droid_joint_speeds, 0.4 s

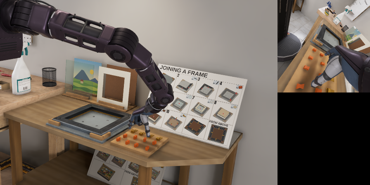R joints 67 71 -118 61 -23 57 56, 360 -427 62, -1 1 -100, 21 98 1, 60, tips 13 -10 103, 13 88 104, 5 36 62, -9 34 56, -18 32 51. Torso joints 832. Base. Camera -679 -1005 585, 83 47 -29, 51 -86 6

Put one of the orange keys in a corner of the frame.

[-0.09, 0.43, 0.02, 0.85, 0.27, -1.22, 0.70, 0.65, 0.000, 0.041, 0.002, 0.000, -0.046, 0.002, 0.000, 0.000, 0.000, 0.000, 0.000, 0.000, 0.000, 0.000, 0.000, 0.000, 0.000, 0.000, 0.000]
